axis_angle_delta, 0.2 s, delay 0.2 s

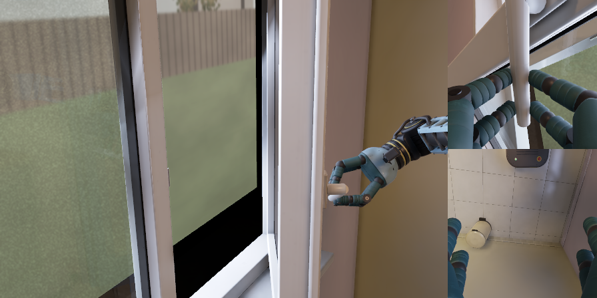R 285 -53 1595, 0 0 -100, 0 100 0, 112, tips 19 -66 131, 19 66 131, -19 66 131, -19 -66 131. L 417 480 1428, -60 66 -45, 23 68 69, 10, tips 19 12 129, 19 -14 131, -19 -12 130, -19 14 130. Camera -479 308 1804, 86 41 -30, 42 -91 -3

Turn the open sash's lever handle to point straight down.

right position: -0.1 0.0 0.1; rotation: 0.42 -0.91 0.01 0.1
left position: -3.4 -1.3 -3.4; rotation: -0.36 0.93 -0.03 32.9; gripper: 0.0; thumb: 0.0 -2.6 -1.6; index: 0.0 4.5 -3.7; middle: 0.0 4.2 -3.3; ring: 0.0 -4.3 -3.5
